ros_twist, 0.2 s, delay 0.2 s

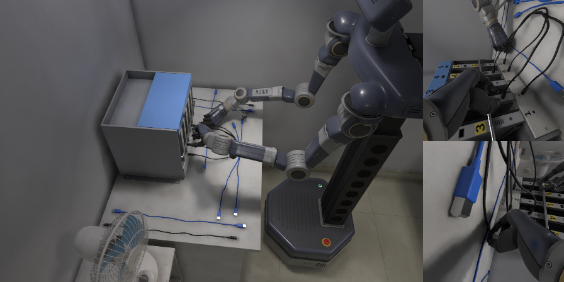R 630 -169 13, 79 -17 -59, 22 97 2, 0, tips 15 36 124, 16 58 126, 7 44 69, -9 40 60, -21 39 54. L 638 71 149, 72 -7 -69, 5 100 -5, 9, tips 15 -29 124, 15 -64 125, 6 -43 74, -10 -40 66, -22 -39 59. Base. Camera 437 957 1234, 9 -63 -77, -99 -12 -2

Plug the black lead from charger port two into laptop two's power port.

right_twist: {linear: {x: 0.000, y: 0.003, z: 0.024}, angular: {x: 0.00, y: 0.00, z: 0.00}}
right_gripper: {position: 0.000}
right_thumb: {thumb_x: 0.000, thumb_y: -0.005, thumb_z: 0.003}
right_index: {index_x: -0.002, index_y: 0.010, index_z: 0.003}
right_middle: {middle_x: 0.000, middle_y: 0.000, middle_z: -0.007}
right_ring: {ring_x: -0.002, ring_y: 0.005, ring_z: -0.003}
right_little: {little_x: -0.001, little_y: 0.005, little_z: -0.003}
left_twist: {linear: {x: 0.000, y: 0.000, z: 0.000}, angular: {x: 0.00, y: 0.00, z: 0.00}}
left_gripper: {position: 0.010}
left_thumb: {thumb_x: 0.000, thumb_y: 0.000, thumb_z: 0.000}
left_index: {index_x: 0.000, index_y: 0.000, index_z: 0.000}
left_middle: {middle_x: 0.000, middle_y: 0.000, middle_z: 0.000}
left_ring: {ring_x: 0.000, ring_y: 0.000, ring_z: 0.000}
left_little: {little_x: 0.000, little_y: 0.000, little_z: 0.000}
cmd_vel: {linear: {x: 0.000, y: 0.000}, angular: {z: 0.00}}
